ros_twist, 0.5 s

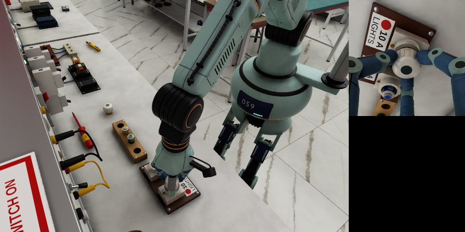R 582 1 79, -1 0 -100, 91 -41 -1, 28, tips 0 -22 146, 18 11 146, -19 12 146. Base. Camera 856 199 607, -60 -45 -67, -64 77 5

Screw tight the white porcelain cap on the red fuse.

twist: {linear: {x: -0.001, y: -0.002, z: -0.001}, angular: {x: -0.02, y: -0.02, z: -2.03}}
gripper: {position: 0.013}
thumb: {thumb_x: 0.000, thumb_y: 0.000, thumb_z: 0.000}
index: {index_x: 0.000, index_y: 0.000, index_z: 0.000}
middle: {middle_x: 0.000, middle_y: -0.003, middle_z: -0.002}
cmd_vel: {linear: {x: 0.000, y: 0.000}, angular: {z: 0.000}}
